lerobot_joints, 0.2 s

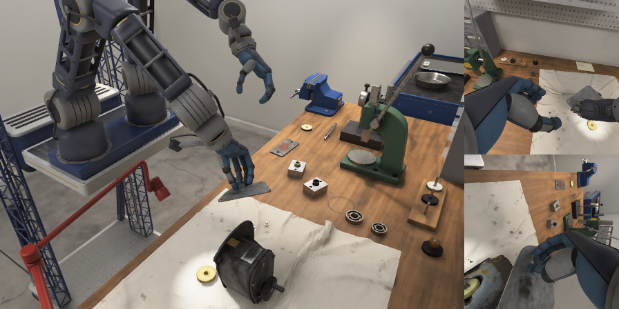R joints 7 30 4 98 -142 -40 44, 755 -111 198, 46 -22 -86, -6 96 -28, 17, tips 13 25 104, 20 54 106, 4 54 105, -10 48 102. L joints -29 6 -33 115 52 30 9, 690 48 347, 15 -74 -66, -83 -45 32, 48, tips 13 -10 105, 17 -70 105, 4 -71 105, -10 -70 102. Torso joints 626. Camera 1123 -674 704, -48 70 -54, 83 56 -1
{"right_j1.pos": 7.0, "right_j2.pos": 29.6, "right_j3.pos": 4.0, "right_j4.pos": 98.0, "right_j5.pos": -142.1, "right_j6.pos": -39.6, "right_j7.pos": 43.6, "right_grip.pos": 21, "right_thumb_x.pos": 13.2, "right_thumb_y.pos": 24.6, "right_thumb_z.pos": 104.0, "right_index_x.pos": 19.8, "right_index_y.pos": 54.0, "right_index_z.pos": 105.7, "right_middle_x.pos": 4.0, "right_middle_y.pos": 54.5, "right_middle_z.pos": 105.4, "right_ring_x.pos": -10.2, "right_ring_y.pos": 48.3, "right_ring_z.pos": 102.3, "left_j1.pos": -29.2, "left_j2.pos": 5.8, "left_j3.pos": -33.0, "left_j4.pos": 114.6, "left_j5.pos": 52.5, "left_j6.pos": 30.0, "left_j7.pos": 9.2, "left_grip.pos": 60, "left_thumb_x.pos": 12.9, "left_thumb_y.pos": -9.5, "left_thumb_z.pos": 104.7, "left_index_x.pos": 17.2, "left_index_y.pos": -70.4, "left_index_z.pos": 105.4, "left_middle_x.pos": 3.6, "left_middle_y.pos": -70.7, "left_middle_z.pos": 105.1, "left_ring_x.pos": -10.3, "left_ring_y.pos": -69.7, "left_ring_z.pos": 102.0, "t1.pos": 625.8}

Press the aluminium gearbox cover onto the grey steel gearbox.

{"right_j1.pos": 10.6, "right_j2.pos": 29.8, "right_j3.pos": 6.4, "right_j4.pos": 95.5, "right_j5.pos": -147.1, "right_j6.pos": -42.4, "right_j7.pos": 37.9, "right_grip.pos": 3, "right_thumb_x.pos": 16.9, "right_thumb_y.pos": 49.8, "right_thumb_z.pos": 93.8, "right_index_x.pos": 17.1, "right_index_y.pos": 35.6, "right_index_z.pos": 98.6, "right_middle_x.pos": 3.7, "right_middle_y.pos": 45.8, "right_middle_z.pos": 102.2, "right_ring_x.pos": -10.2, "right_ring_y.pos": 48.9, "right_ring_z.pos": 102.3, "left_j1.pos": -24.1, "left_j2.pos": 13.8, "left_j3.pos": -30.0, "left_j4.pos": 111.3, "left_j5.pos": 66.1, "left_j6.pos": 38.0, "left_j7.pos": -5.0, "left_grip.pos": 49, "left_thumb_x.pos": 12.9, "left_thumb_y.pos": -12.9, "left_thumb_z.pos": 104.7, "left_index_x.pos": 17.2, "left_index_y.pos": -65.4, "left_index_z.pos": 105.4, "left_middle_x.pos": 3.6, "left_middle_y.pos": -66.0, "left_middle_z.pos": 105.0, "left_ring_x.pos": -10.3, "left_ring_y.pos": -66.3, "left_ring_z.pos": 102.0, "t1.pos": 625.1}
